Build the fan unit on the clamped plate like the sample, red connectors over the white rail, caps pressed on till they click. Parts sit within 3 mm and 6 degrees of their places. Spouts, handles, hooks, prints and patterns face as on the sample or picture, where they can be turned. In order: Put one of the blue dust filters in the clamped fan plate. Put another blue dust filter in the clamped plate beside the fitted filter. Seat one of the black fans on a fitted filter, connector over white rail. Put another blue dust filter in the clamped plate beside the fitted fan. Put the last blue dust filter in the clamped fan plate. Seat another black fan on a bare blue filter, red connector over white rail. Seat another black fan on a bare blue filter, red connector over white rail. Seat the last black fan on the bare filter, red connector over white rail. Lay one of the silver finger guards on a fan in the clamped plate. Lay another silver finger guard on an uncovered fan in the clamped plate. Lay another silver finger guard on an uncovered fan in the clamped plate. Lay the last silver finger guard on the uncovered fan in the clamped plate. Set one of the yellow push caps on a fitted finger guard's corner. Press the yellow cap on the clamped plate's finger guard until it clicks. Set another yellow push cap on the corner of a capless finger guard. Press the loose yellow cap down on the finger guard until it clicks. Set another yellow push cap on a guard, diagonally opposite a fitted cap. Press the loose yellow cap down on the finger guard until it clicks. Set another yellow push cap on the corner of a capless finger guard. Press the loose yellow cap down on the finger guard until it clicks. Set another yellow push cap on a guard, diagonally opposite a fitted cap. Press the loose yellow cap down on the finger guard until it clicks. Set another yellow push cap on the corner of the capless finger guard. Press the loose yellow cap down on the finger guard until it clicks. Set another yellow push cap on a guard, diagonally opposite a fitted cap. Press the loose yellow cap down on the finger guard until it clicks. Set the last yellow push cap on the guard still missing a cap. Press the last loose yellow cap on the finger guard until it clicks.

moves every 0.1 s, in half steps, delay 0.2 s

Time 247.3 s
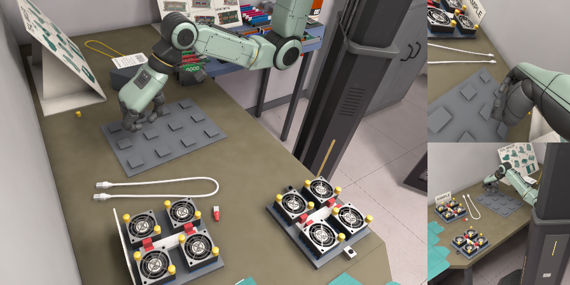C543 R456630403491598517429506429008t522537629i523576631m508552589r487548579e550597458

R399502550503528505500
R399502550501528506500
R398502548502528508500
R400504547504528507500
R403508548503528505500
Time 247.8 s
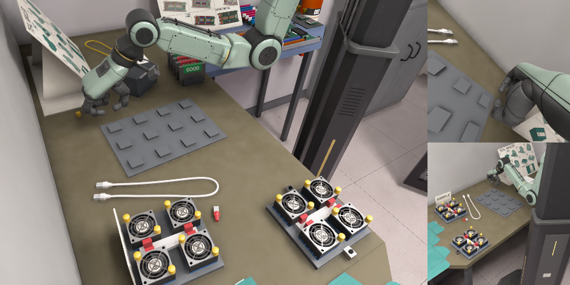C543 R426631419493597521411504454008t522537629i523576631m508552589r487548579e533594453

R414518544501524506500
R432530533501520506500
R457538521502512503500
R480536509
R495522503
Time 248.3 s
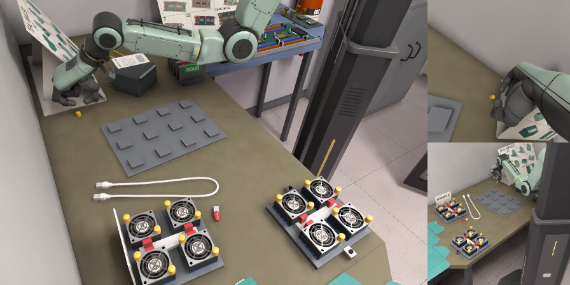C543 R404634430495597524403501474008t522537629i523576631m508552589r487548579e516588451

hold
R500502500
hold
R498502501
R494512501
